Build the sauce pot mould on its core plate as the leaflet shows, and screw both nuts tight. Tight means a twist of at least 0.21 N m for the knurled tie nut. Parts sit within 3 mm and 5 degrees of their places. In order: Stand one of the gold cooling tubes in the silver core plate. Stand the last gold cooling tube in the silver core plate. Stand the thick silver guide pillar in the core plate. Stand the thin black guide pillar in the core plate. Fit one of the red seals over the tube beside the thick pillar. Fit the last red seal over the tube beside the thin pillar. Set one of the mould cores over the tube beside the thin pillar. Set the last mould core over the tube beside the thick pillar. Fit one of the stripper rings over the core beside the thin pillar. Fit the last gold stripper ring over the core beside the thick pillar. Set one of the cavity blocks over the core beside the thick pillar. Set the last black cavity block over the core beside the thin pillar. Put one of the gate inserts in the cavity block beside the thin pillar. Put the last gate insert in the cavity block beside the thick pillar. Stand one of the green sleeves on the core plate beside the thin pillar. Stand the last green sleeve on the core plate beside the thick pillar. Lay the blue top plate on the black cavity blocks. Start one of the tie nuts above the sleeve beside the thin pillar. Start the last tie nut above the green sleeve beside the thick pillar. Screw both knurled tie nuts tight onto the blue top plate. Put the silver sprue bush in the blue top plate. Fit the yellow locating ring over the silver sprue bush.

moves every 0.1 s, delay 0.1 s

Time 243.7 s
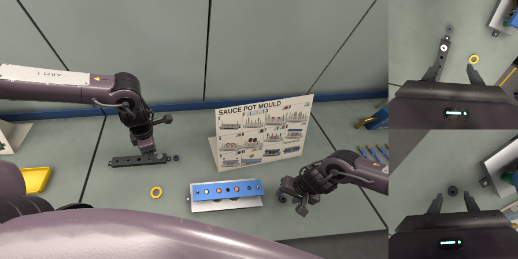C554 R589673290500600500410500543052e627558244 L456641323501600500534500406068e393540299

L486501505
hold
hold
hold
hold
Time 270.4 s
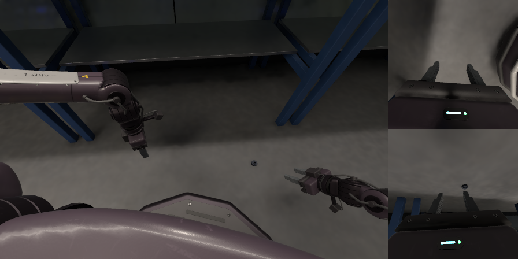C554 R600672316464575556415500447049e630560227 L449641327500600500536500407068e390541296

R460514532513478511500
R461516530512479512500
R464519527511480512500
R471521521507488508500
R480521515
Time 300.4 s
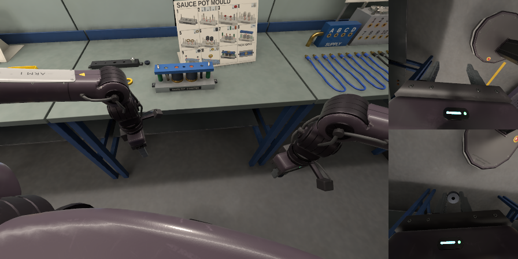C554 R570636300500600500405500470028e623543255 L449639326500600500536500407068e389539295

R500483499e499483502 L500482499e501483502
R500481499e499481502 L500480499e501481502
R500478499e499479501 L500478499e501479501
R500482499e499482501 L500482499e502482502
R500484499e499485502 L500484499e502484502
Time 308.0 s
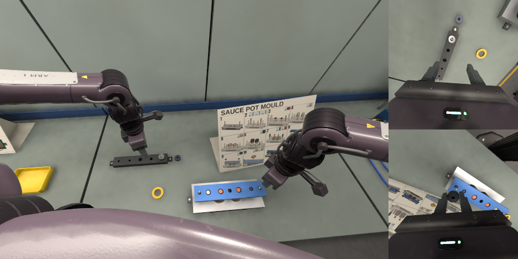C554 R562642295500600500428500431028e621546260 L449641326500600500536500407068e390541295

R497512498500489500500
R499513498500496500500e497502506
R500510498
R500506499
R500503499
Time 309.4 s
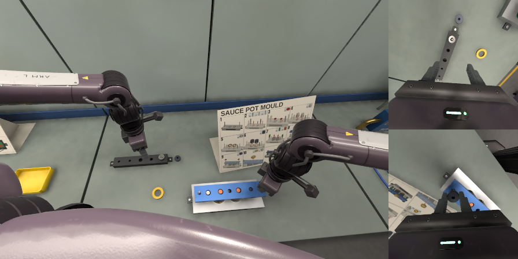C554 R560650294500600500438500421028e619549263 L449642326500600500536500407068e390541295

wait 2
R501501498
R501502498
R501503499
R500504499
R500504499
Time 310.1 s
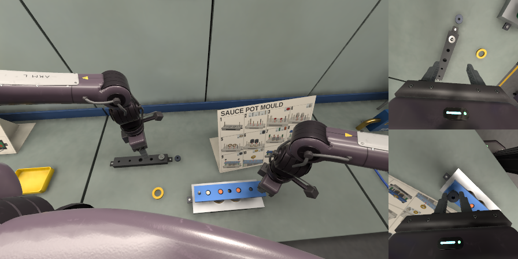C554 R560651294500600500438500421028e619550263 L449642326500600500536500407068e390541295

R500504499
R500504499
R501505498
R501504498
R501504498
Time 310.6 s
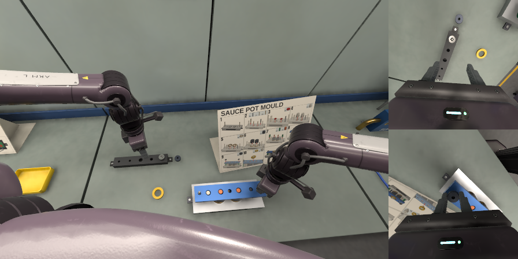C554 R560654294500600500438500421028e619551263 L449642326500600500536500407068e390541295

R501504498
R501504498
R500499499500500500500
R501499498
hold
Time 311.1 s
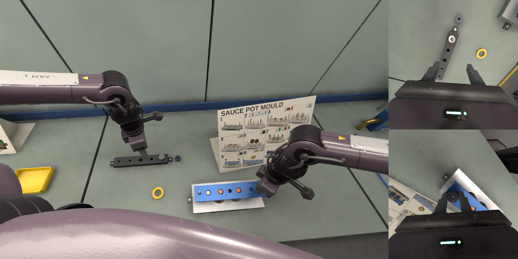C554 R560655294500600500438500421028e619552264 L449642326500600500536500407068e390541295

hold
hold
hold
L507504500500499500484
L515509502500498500500
L523515504501496500500e521510521
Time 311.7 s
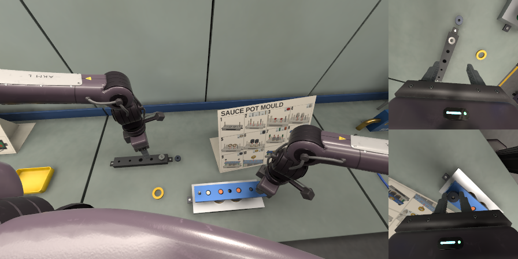C554 R560655294500600500438500421028e619552263 L451643327500600500537500407068e391541296

L530520506501495500500e525516524
L534524506500495500500e533514527
L536526507500494500500
L536529507501494500500
L532532506501494500500
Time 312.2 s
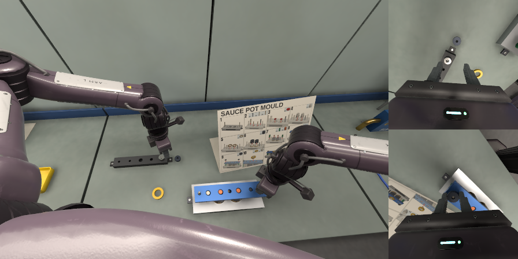C554 R560655293500600500438500421028e619552263 L468657331500600500546500411052e406548309

L524531504501494499500
L516527502500495499500
L508520501
L502514500501499500500
L500508499
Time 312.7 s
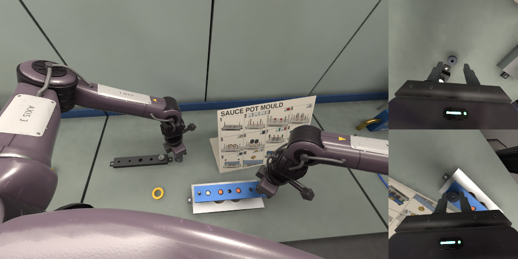C554 R560655293500600500438500421028e619552263 L478672333500600499553500415052e420559316

L500503499
hold
L499500498
hold
L500499499
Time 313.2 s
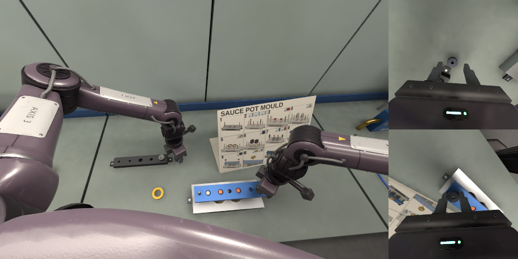C554 R560655293500600500438500421028e619552263 L478674333500600500553500415052e421560316

L500500499
L500506500
L499513500
L500514499
L500512499
L500507499
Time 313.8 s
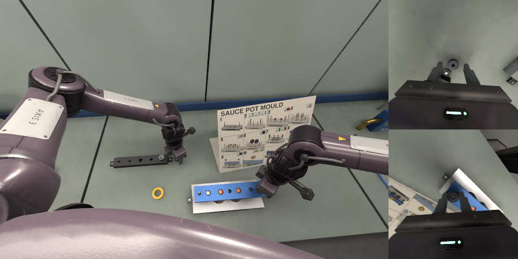C554 R560655293500600500438500421028e619552263 L478679333500600500553500415052e422563316

L500503499
L500501498
hold
hold
L500499499
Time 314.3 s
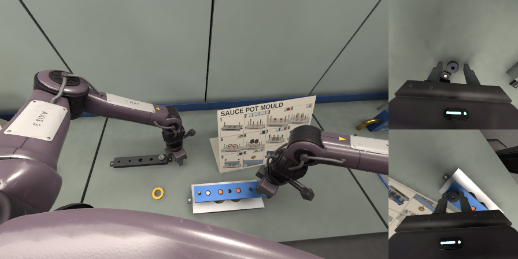C554 R560655293500600500438500421028e619552263 L478681333500600500553500415052e423564316

hold
hold
L500499499500500500466
hold
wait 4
L501495498500498500500
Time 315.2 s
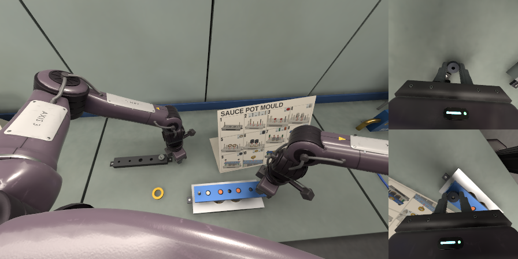C554 R560655293500600500438500421028e619552263 L478681334500600500553500415029e423564316

L502488497500496500500
L503482494500490500500
L506478489500482500500
L509474485500477500500
L510472482500473500500e497494500
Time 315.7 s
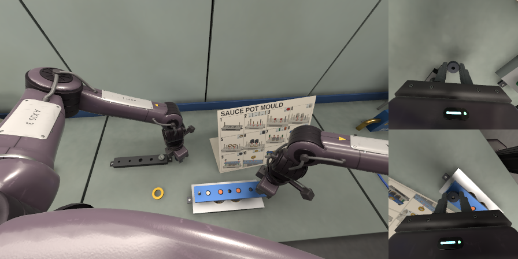C554 R560655293500600500438500421028e619552263 L480674331500600500567500425029e421562315

L511472480500472500500e500493501
L511472479500471501500
L512472479500471501500
L512473478499471500500
L513474477499471500500e508489504
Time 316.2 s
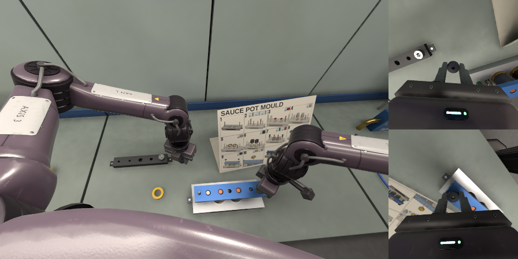C554 R560655294500600500438500421028e619552263 L486658321500600501595500470029e419559315

L513475476500471500500e513483505
L513476475500471500500e517477506
Re500500501 L513477474500471500500e520472505
L513480472499471500500e521474504
L514482470499470500500e522480503
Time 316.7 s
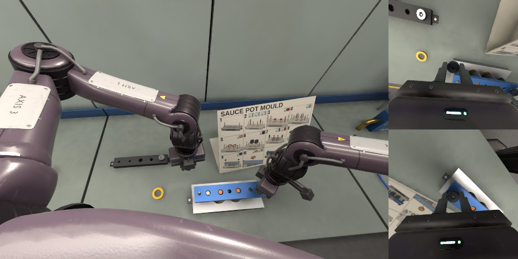C554 R560655294500600500438500421028e619552263 L493645308500600500597499526029e426548318

L514489469500470501500e524492504
L515498468500471500500e528496503
L514505471500473500500e527500503
L510511478500477500500e522509502
L506515486500484500500
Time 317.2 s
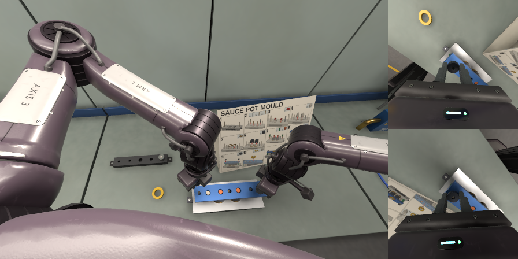C554 R560655294500600500438500421028e618552263 L501641292500600500569500573029e441543320

L502516494500491500500
L500513498
L500508499
L499505498
L499502499500500500500
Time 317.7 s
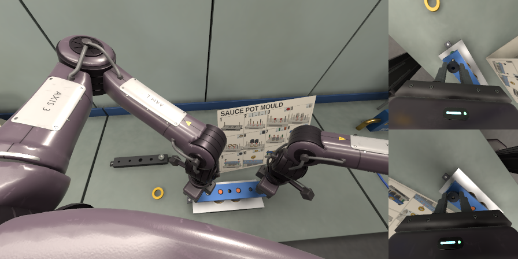C554 R560655294500600500438500421028e618552263 L503649289500600500556500583029e445549320

L500500499
hold
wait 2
L500500499
L500501499
L499502498
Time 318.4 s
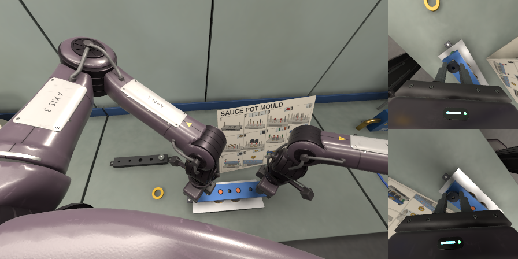C554 R560655294500600500438500421028e618552263 L503650289500600500556500583029e445550320

L499503498
L500504499
L500504499
L500504498
L500504499
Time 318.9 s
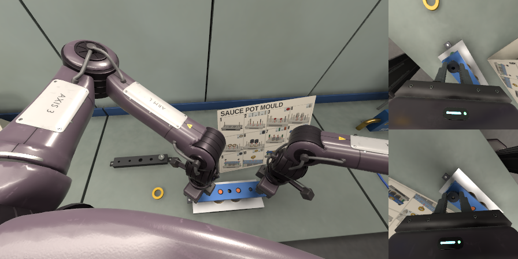C554 R560655294500600500438500421028e618552263 L503652289500600500556500583029e446551320

L499504499
L499504499
L500504499
L500504499
L500503498
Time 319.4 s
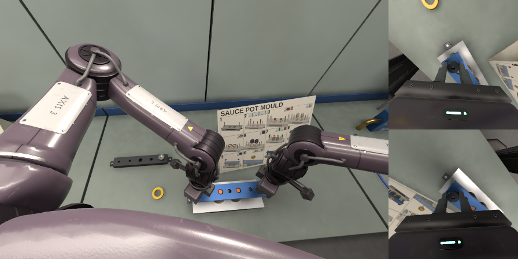C554 R560655294500600500438500421028e618552263 L503655289500600500556500583029e446553320

L500503499
R500499499500500500500 L500499499
hold
hold
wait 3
R499499499500524500500 L500499499500524500500
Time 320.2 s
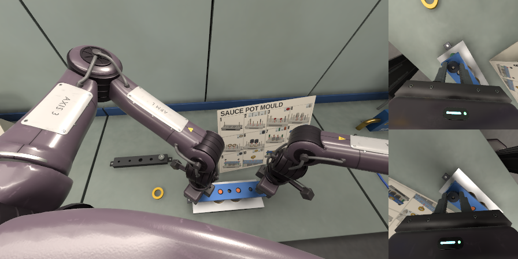C554 R560655294500600500438500421028e618552264 L503656289500600500556500583029e446554320

R499499499500549500500 L500499499500548500500
R499500499500557501500 L500499499500556499500e507486500
R499500499500557501500 L500499499500556499500
R499500499500557501500 L500499499500556500500e508483499
R499500499499557501500 L500499499500557500500
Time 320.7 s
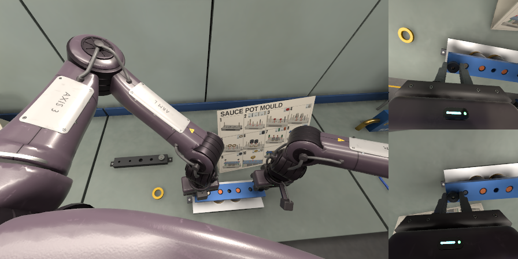C554 R560656294500600501400500502028e619556262 L503656289500600500600500507029e449549320

R498500499499557501500e500505500 L500499499500557499500
R498500499500557500500 L500499499500556499500e511483496
R498500500500557500500 L500499499500556500500
R499500500500557501500 L500499499500556499500
R499500500500557501500 L500499499500556499500
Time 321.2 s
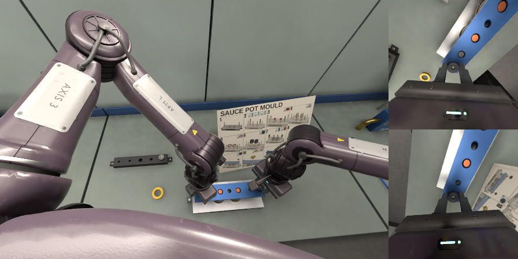C554 R559656294500600500456500590028e619559262 L503656289500600500552500415029e455539319

R499500500500557501500e500504500 L500499499500557500500e513483494
R499500500500557500500 L500499499500557500500
R499500500500557500500 L500499499500556499500e504494497
R499500500500557501500 L500499499500556499500e499501500
R499500500500557501500e500502499 L500499499500556500500e499501501
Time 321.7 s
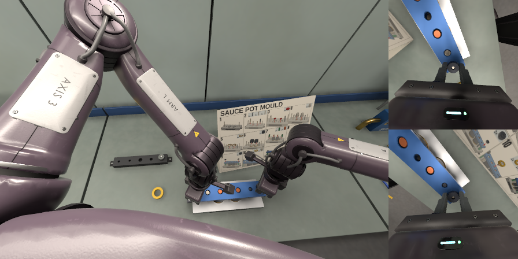C554 R559655294500600500560500580028e619562261 L503656289500600500448500414029e460532316

R500500500500557501500e500497502 L500499499500556500500e501500500
R500500500500556501500 L500499499500556499500e500499499
R500500500500557501500 L500499498500557500500
R500500500500553501500 L500499498500553500500
R500500500500533501500 L500499498500532500500
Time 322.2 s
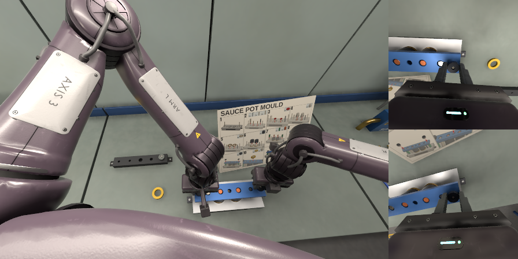C554 R560656294500600500599500483028e620563260 L503656289500600500400500506029e462530315

L500499498500510500500
hold
R500499500501500500500
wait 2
R500500500501500500510 L500499498500500500510
R500500500501500500508 L500499498500500500507
hold
